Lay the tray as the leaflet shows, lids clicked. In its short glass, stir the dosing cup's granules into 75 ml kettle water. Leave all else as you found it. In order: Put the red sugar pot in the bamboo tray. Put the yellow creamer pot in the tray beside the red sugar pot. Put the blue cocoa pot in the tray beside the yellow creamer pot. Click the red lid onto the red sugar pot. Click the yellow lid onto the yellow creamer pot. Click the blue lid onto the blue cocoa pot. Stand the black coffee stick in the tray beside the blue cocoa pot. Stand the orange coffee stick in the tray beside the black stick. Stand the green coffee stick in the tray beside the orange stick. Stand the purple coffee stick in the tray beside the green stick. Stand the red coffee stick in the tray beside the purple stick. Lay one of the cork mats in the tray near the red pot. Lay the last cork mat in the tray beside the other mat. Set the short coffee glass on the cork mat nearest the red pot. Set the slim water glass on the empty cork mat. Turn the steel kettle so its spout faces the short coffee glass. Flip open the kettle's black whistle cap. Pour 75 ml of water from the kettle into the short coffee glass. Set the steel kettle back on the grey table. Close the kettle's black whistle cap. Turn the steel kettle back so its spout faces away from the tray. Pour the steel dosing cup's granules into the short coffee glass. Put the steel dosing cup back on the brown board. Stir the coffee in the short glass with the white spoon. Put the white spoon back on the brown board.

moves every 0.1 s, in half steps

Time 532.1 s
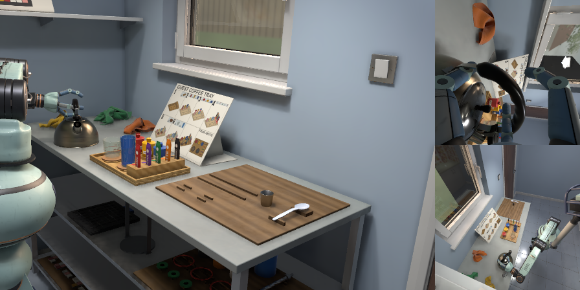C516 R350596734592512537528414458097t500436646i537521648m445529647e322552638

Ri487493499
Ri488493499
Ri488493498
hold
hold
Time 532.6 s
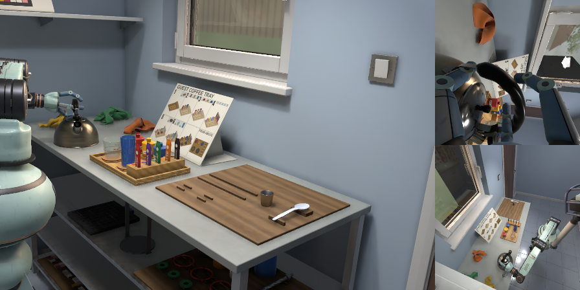C516 R350596734592512537528414458083t500435646i518510646m445529647e322552638

hold
R500498500
R502496498502500500500
R501492494504500502500
R503486490506500503500
R505480485508500503500
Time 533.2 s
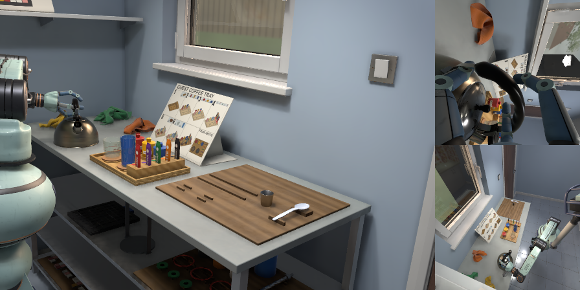C516 R350595733592511537529416455083t500432646i517510646m446528648e322549638

R506476483510500503500
R506472479513500505500i488493497
R506466477513500507500t500499500m499510499
R507460473515502507500i488493496
R509460471515502507500i490494496m501511499
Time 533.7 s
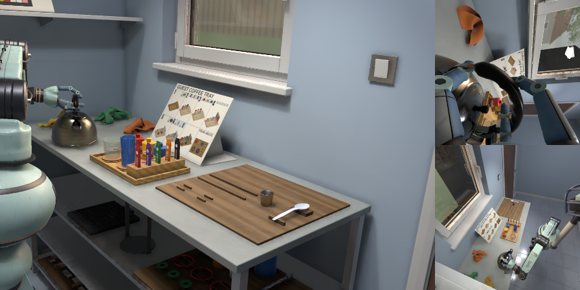C516 R352589728592510539532423445077t500432646i507504644m443526647e323535636

R509460471513500507500i487493493m502511499
R507460473513500507500i488493492
R508462475511502505500
R506466479508502503500
R504470483506502503500
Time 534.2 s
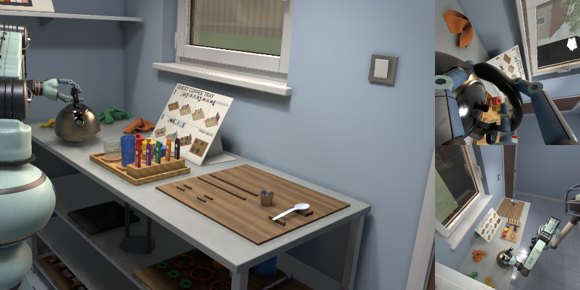C516 R354579721591509540535433435071t500432646i501501641m445525647e325522632

R503474486506500503500
R503480490
R501486494500502502500
hold
hold
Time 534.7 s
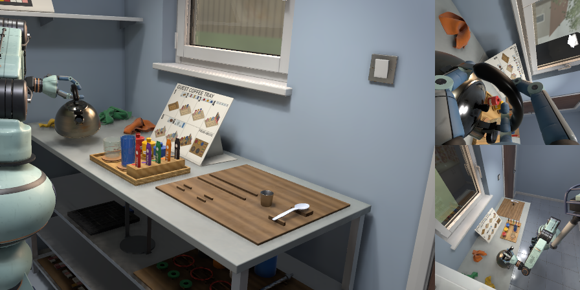C516 R355576719591509540536435433070t500432646i501501640m445525647e326518631

hold
hold
hold
hold
R500494496
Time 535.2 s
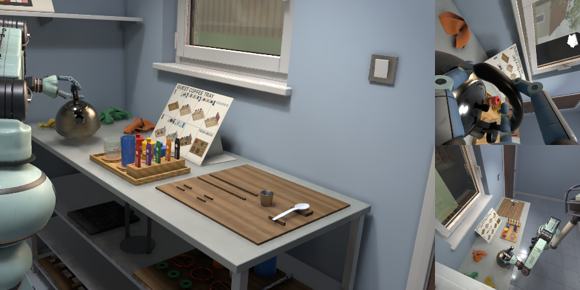C516 R355576719591509540536435433070t500432646i501501640m445525647e326519631

hold
hold
hold
R502494496500498502500
R505494493
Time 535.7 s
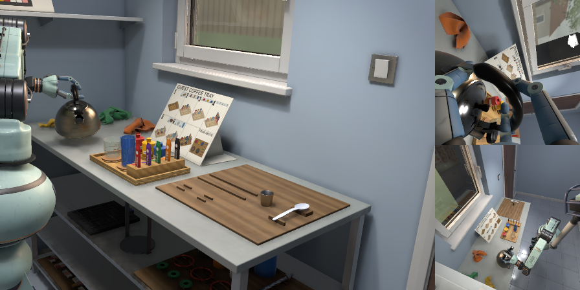C516 R355576719591509541536436433070t500432646i501501640m445525647e326518630

R509494489500498502500
R513496485498496502500
R520494478500494502500
R529494469502492502500
R537494462502490502500
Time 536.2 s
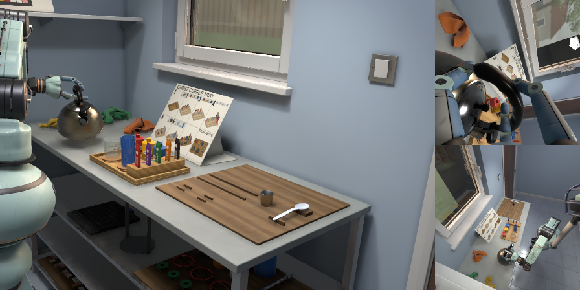C516 R360576714588509546541437434070t500432646i501501640m445525647e329511628

R542492456500490502500
R545492449500488502500
R551492445502486504500
R555492442502486504500
R553492445502486504500
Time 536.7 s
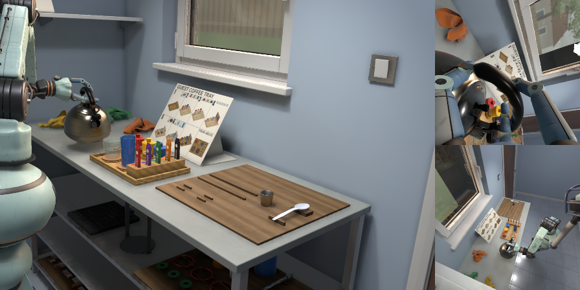C516 R372575702582509557550439438070t500433646i501501640m445525647e339497620

R548494451502488504500
R544494456502490502500
R536494460500490502500
R529494467500492502500
R524494476500496502500
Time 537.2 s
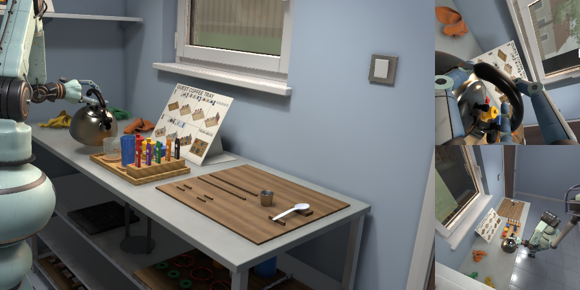C516 R384574690574509566558442443070t500433646i501501640m445525647e347490614

R516496482500498502500
R511494489500498502500
R505494493
R502496496500500500500
hold
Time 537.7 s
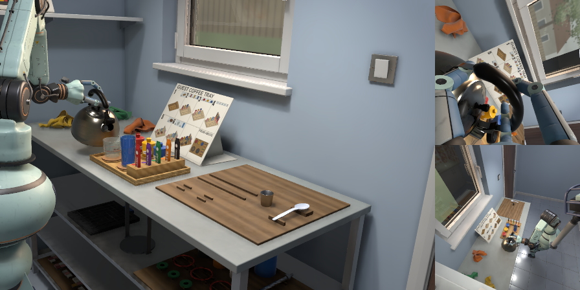C516 R386574688573509568559442444070t500433646i501501640m445525647e349488613

R500496498
hold
R500494498500500502500
R500496498
R502496496500500502500
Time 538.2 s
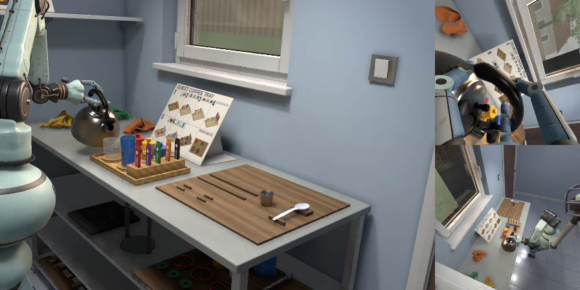C516 R386574688573509568560443444070t500433646i501501640m445525647e350488613

R503496494502500502500
R503496494502500504500
R503496494503500506500
R505496491505502506500
R507496491505502506500
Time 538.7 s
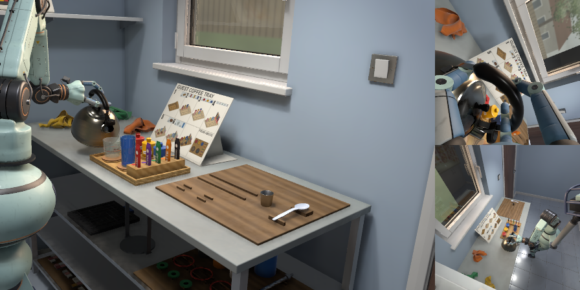C516 R387574686573509568561447441070t500433646i501501640m445525647e350488612

R507496491505502506500
R505496491504500504500
R503496494504500504500
R502496496
R502496496502502504500
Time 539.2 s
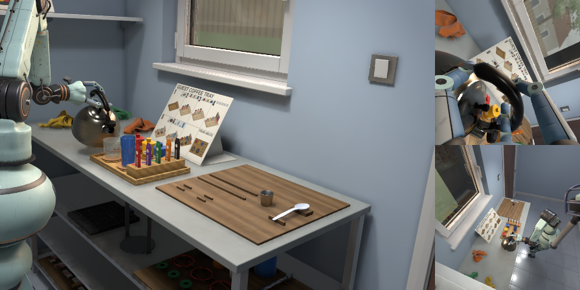C516 R389574685573509568562450439070t500433646i501501640m445525647e351488612

hold
R500496498500500502500
hold
hold
R502496496502500502500
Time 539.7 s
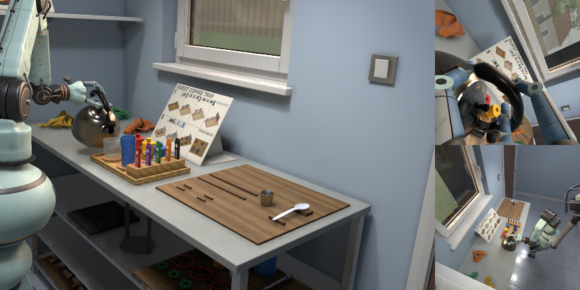C516 R389574685573509567562451439070t500433646i501501640m445525647e351488612

R501496494502500504500
hold
hold
hold
R502496498502500504500
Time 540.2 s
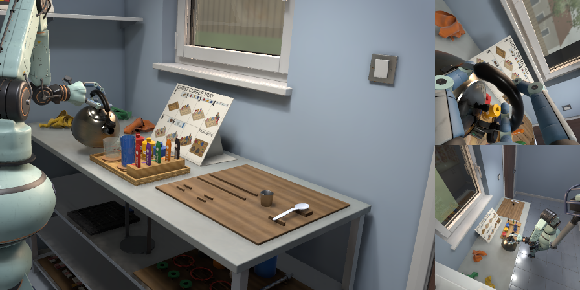C516 R389574684573509567563452438070t500433646i501501640m445525647e351488612

R504496496504500504500
hold
R500496498500500502500
hold
hold
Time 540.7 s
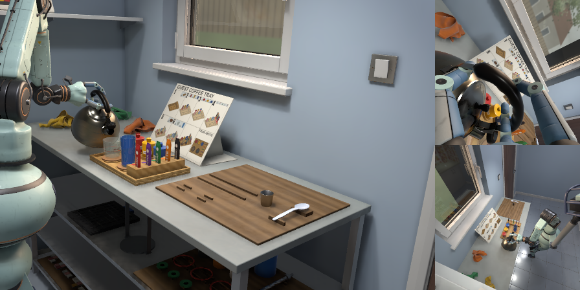C516 R390575684573509568563454438070t500433646i501501640m445525647e352488612

R502494496502500504500
R503494494
R502496496502500504500
hold
hold
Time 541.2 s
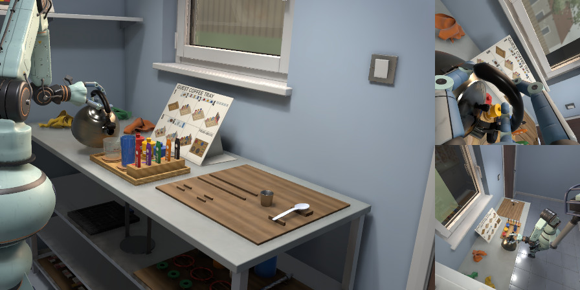C516 R390575684573509568564456437070t500433646i501501640m445525647e352487612

hold
R502496496502500502500
R503496494504500504500
hold
hold
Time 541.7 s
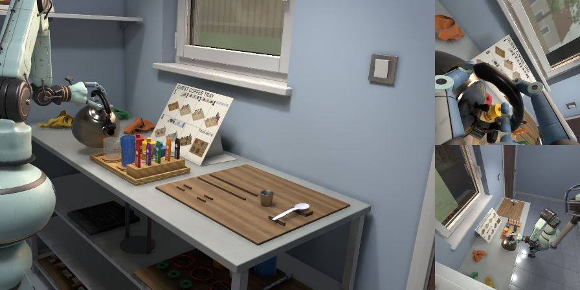C516 R390575683573509568564457437070t500433646i501501640m445525647e352487612

hold
R502494498502500504500
R502492496
R502494496502500504500
hold
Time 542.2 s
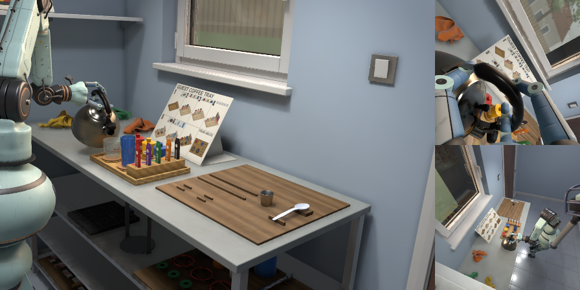C516 R391574683573509568565459436070t500433646i501501640m445526647e353487611

R500496498
hold
hold
R502494496502500504500
hold
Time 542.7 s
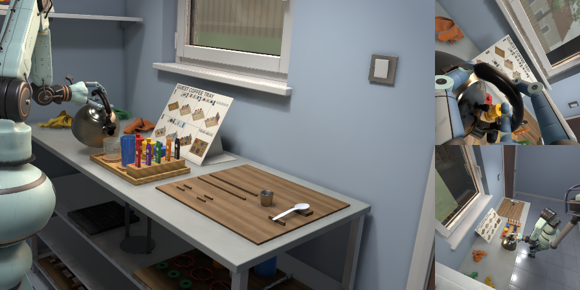C516 R391574682573509568565460436070t500433646i501501640m445526647e353487611

R502494496502500504500
hold
hold
hold
R500494498502500504500
